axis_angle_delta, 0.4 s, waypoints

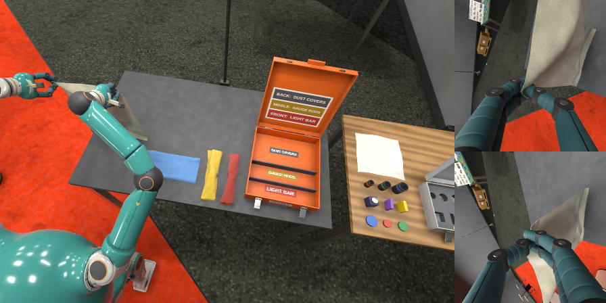R 673 -84 402, 74 14 -66, -68 15 -72, 0, tips 0 2 143, 12 -2 144, -12 3 146. L 667 155 402, 74 -14 -66, -67 -17 -72, 0, tips 0 0 144, 12 -5 147, -12 -4 147. Base. Camera 131 -591 1124, 46 4 -89, 17 -98 5

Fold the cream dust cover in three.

right position: 2.8 -1.0 -0.1; rotation: 0.19 -0.98 0.01 0.2; gripper: 0.0; thumb: 0.0 2.3 -1.7; index: 0.0 -1.6 -1.0; middle: 0.0 -2.2 -1.2
left position: 2.8 -1.0 -0.1; rotation: -0.11 -0.83 0.54 0.2; gripper: 0.1; thumb: 0.0 -2.7 -1.9; index: 0.0 2.4 -1.4; middle: 0.0 2.3 -1.3
base: -2.6 0.9 0.0
